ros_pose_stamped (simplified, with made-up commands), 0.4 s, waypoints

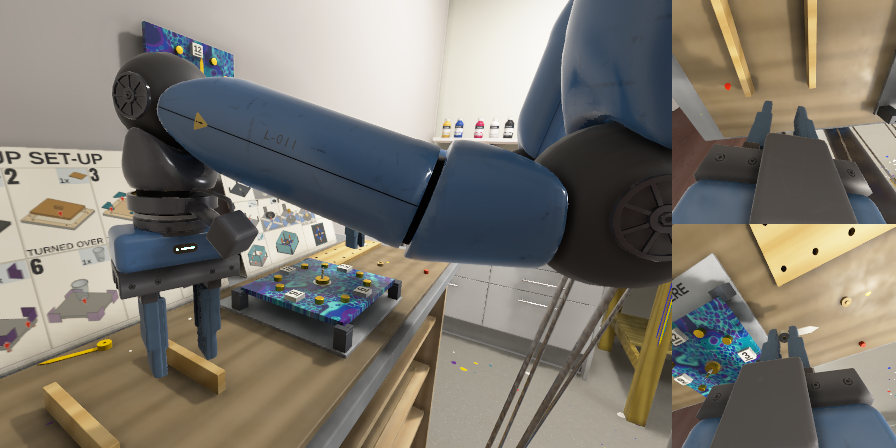R 457 -169 947, 1 -1 -100, -25 -97 1, 15. L 398 303 948, 0 0 -100, -32 -95 0, 34. Base. Camera 141 466 1136, 49 -85 -21, -86 -51 5
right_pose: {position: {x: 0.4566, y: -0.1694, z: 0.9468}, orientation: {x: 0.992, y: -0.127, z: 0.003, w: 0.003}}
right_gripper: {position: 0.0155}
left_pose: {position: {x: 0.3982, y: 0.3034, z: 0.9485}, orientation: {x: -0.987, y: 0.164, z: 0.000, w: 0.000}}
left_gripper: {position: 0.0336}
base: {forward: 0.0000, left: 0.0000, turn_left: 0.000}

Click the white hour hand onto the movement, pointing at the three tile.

right_pose: {position: {x: 0.4409, y: -0.0418, z: 0.9667}, orientation: {x: 0.998, y: -0.061, z: -0.001, w: -0.001}}
right_gripper: {position: 0.0003}
left_pose: {position: {x: 0.3983, y: 0.3036, z: 0.9484}, orientation: {x: -0.986, y: 0.164, z: 0.000, w: 0.000}}
base: {forward: 0.0002, left: 0.0001, turn_left: 0.000}
